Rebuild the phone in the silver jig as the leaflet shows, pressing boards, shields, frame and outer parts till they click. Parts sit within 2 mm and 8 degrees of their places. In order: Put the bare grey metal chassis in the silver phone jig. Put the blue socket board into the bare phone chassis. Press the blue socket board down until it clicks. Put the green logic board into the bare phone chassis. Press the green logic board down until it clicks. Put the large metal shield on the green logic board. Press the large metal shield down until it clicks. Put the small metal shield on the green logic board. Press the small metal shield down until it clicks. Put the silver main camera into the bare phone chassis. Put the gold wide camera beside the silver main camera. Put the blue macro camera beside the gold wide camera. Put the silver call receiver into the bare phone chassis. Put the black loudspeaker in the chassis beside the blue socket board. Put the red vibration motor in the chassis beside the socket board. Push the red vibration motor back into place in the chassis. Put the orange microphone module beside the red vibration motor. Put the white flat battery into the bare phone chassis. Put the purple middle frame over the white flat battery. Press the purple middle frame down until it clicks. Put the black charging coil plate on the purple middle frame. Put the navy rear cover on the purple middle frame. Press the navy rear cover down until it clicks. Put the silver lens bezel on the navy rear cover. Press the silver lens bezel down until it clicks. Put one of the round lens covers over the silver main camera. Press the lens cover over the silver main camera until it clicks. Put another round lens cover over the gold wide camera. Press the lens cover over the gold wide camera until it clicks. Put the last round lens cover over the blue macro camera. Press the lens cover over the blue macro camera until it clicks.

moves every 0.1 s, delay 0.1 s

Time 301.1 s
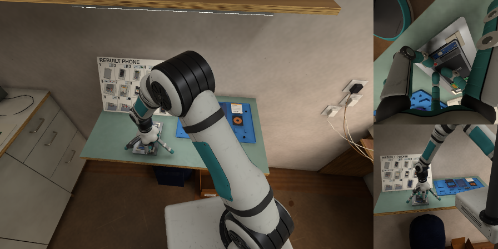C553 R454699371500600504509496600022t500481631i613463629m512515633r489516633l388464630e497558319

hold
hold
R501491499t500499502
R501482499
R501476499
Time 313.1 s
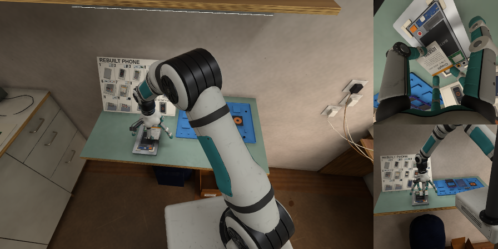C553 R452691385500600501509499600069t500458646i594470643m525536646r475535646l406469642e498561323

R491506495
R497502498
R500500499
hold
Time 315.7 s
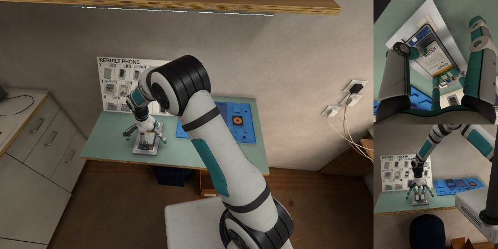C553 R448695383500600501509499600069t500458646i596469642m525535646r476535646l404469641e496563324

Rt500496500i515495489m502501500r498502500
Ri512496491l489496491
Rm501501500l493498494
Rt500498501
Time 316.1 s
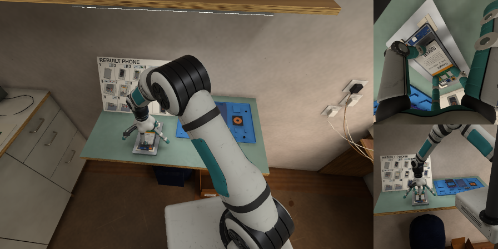C553 R448695383500600501509499600074t500456646i612464630m527536646r474537646l389464631e496563324

hold
hold
Rt500498501
hold
Rt500497500
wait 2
R501496499t500497501
R501493499
R501491499
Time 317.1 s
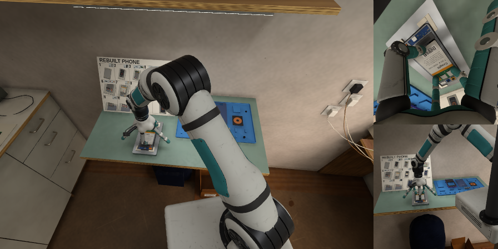C553 R448695383500600500509500600075t500453647i613463629m527537646r473537646l387464629e496563324

R501492500t500501499
R501495500t500502499
hold
Rt500501500
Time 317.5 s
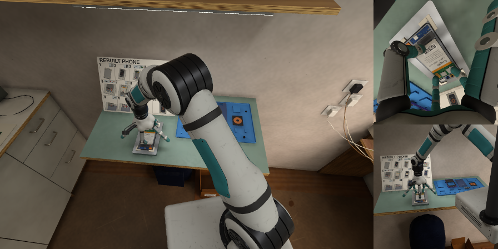C553 R448692383500600501509499600075t500454646i613463629m527537646r473537646l387464629e496562323

hold
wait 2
R507495502500496500500t500496500m503503500r497503500
R514491507500492500500t500492500m505506500r495506500
R523490512500487500500t500491500m505508500r495507500
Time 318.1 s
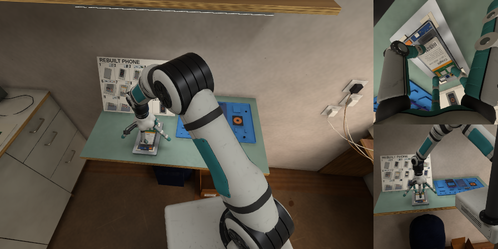C553 R451691385500600501503499600081t500451646i613463629m529539646r471539646l387464629e498561323

R529491516500483500500m504506500
R532493518500482500500r498503500
R533496518500481500500
R533497518500481500500
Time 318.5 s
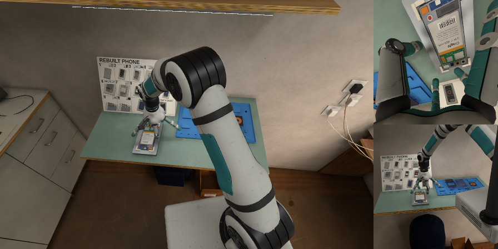C553 R463688392499600500477500597093t500445646i613463629m532544646r468544646l387464629e504559326

R533497519500481500500
R533496519500481500500
R533497519500480500500
R533497518501480499500
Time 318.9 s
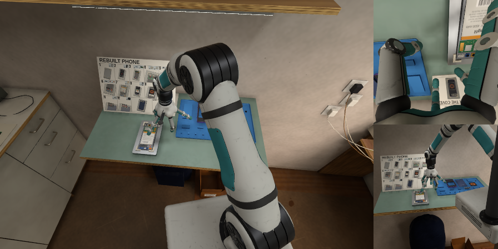C553 R477687401499600500450500586094t500445646i613463629m532545646r468544646l387464629e511559330

R533498518501481499500
R533499518500481500500
R533501519500481500500
R533501519500481500500
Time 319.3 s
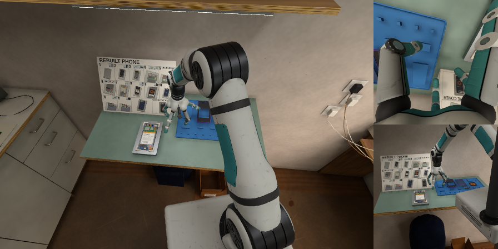C553 R490688409499600500427500568094t500445646i613463629m532545646r468544646l387464629e517561334

R533501519500481500500
R533502518501481499500
R533502518501481499500
R532502518500481500500
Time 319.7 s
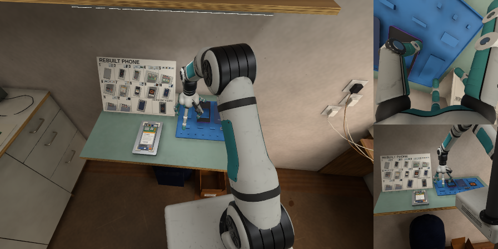C553 R504689417500600500411500545094t500445646i613463629m532545646r468544646l387464629e523564338

R533503519500481500500
R533505519501481500500
R531508517501482500500
R523509512500485500500
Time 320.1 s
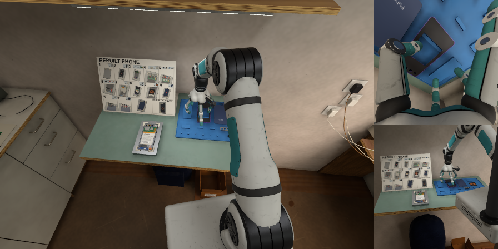C553 R517691425499600500402499518094t500445646i613463629m532545646r468544646l387464629e529569343

R515509507500490500500
R508506504501495499500
R504503501
R502500500
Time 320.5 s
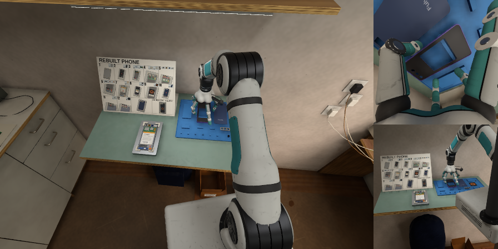C553 R521694428500600500400500508094t500445646i613463629m532545646r468544646l387464629e531572345

hold
hold
hold
hold
R500499499
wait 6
R500504499
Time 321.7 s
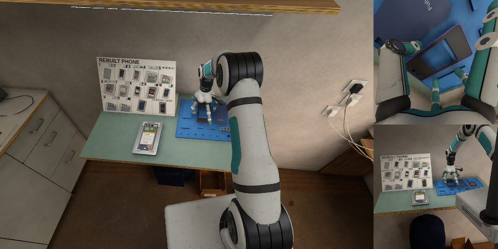C553 R522694428500600500400500509094t500445646i613463629m532545646r468544646l387464629e531572345

R500509499
R500510500
R501507500
R501503499
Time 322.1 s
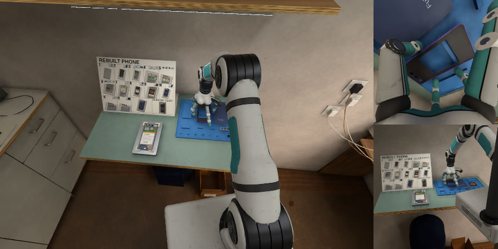C553 R521698428500600500400500509094t500445646i613463629m532545646r468544646l387464629e530575346

hold
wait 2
Rt500503500m498497500r502497500
Rt500505500m497496500r503496500
hold
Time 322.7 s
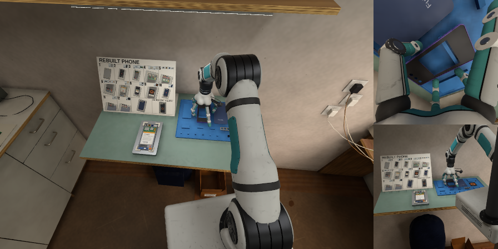C553 R521699428500600500400500509091t500447646i613463629m532544646r469543646l387464629e530575346

Rt500505500m497496500r503496500
Rt500505500m497496500r503496500
Rt500500501m497496500
Rt500502500i499500501m499499500r501498500l501500501
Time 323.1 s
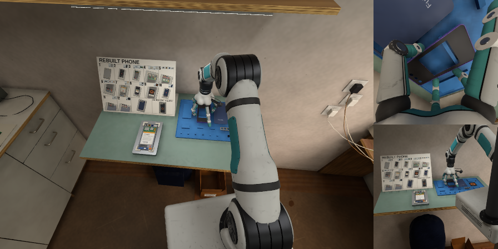C553 R521699428500600500400500509082t500450647i613463629m528540647r472540646l387464629e530575346

Rt500504499i497501503m500498500l503501503
Rt500506499i496501504m500498500r501498500l504501504
Ri496501504l504501504
Ri497501503m499497499l504501503
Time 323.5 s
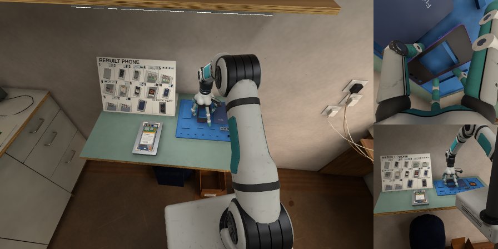C553 R521699428500600500400500509082t500451647i609464632m529540647r472540647l390464632e530575346

Rt500504499r501497499
hold
R501498499
R501494499
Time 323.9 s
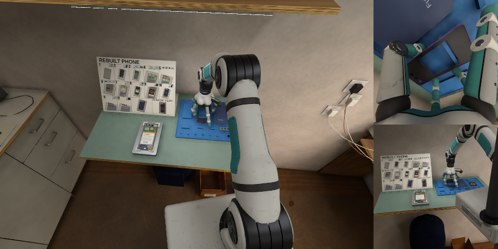C553 R521699428500600500400500509082t500451647i607465634m529540646r472540646l397467638e530575346

R501492499i499500501l496499497
R501491499
R500493499
hold
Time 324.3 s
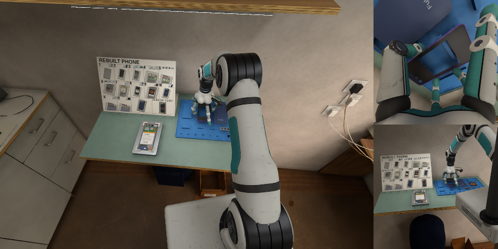C553 R521696428500600500400500509082t500451647i607465635m529540646r472540646l394466636e530573345

hold
R501499499
Rm499497500r500496500
R498495497
R493490492
R483486484
